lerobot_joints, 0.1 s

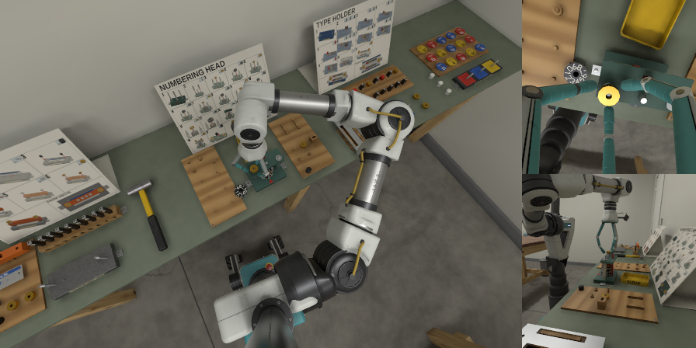R joints 120 44 -92 111 -70 97 -12, 436 -109 130, 0 0 -100, -16 -99 0, 38, tips 0 -26 200, 22 13 200, -22 12 199. Torso joints 250. Camera 144 -27 867, 34 -12 -93, -35 -94 0
{"j1.pos": 120.1, "j2.pos": 44.0, "j3.pos": -92.2, "j4.pos": 111.5, "j5.pos": -70.0, "j6.pos": 96.5, "j7.pos": -12.2, "grip.pos": 22, "thumb_x.pos": 0.0, "thumb_y.pos": -25.6, "thumb_z.pos": 199.6, "index_x.pos": 22.1, "index_y.pos": 12.8, "index_z.pos": 199.9, "middle_x.pos": -21.6, "middle_y.pos": 12.4, "middle_z.pos": 199.3, "t1.pos": 250.0}

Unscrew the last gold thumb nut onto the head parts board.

{"j1.pos": 123.6, "j2.pos": 43.9, "j3.pos": -96.4, "j4.pos": 111.6, "j5.pos": -68.5, "j6.pos": 94.1, "j7.pos": 23.4, "grip.pos": 22, "thumb_x.pos": 0.0, "thumb_y.pos": -25.7, "thumb_z.pos": 199.5, "index_x.pos": 22.2, "index_y.pos": 12.9, "index_z.pos": 199.8, "middle_x.pos": -21.6, "middle_y.pos": 12.6, "middle_z.pos": 199.3, "t1.pos": 249.4}
